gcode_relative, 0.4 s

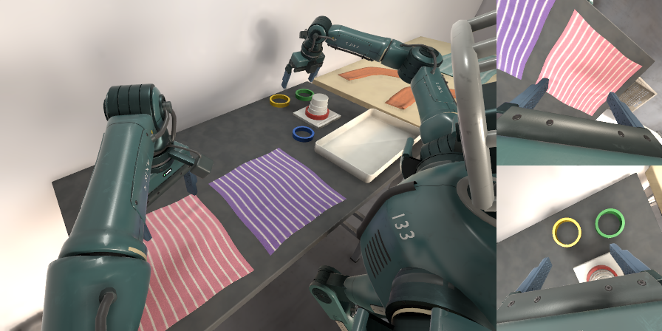R 531 -534 114, 30 -19 -93, -53 -85 0, 110. L 476 181 158, 0 0 -100, 0 100 0, 110. Base. Camera 195 358 540, 39 -63 -68, -85 -53 0

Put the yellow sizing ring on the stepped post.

T1 G91 G1 X60.1 Y-9.9 Z-20.3 A0.0 B0.1 C2.3 S110.0
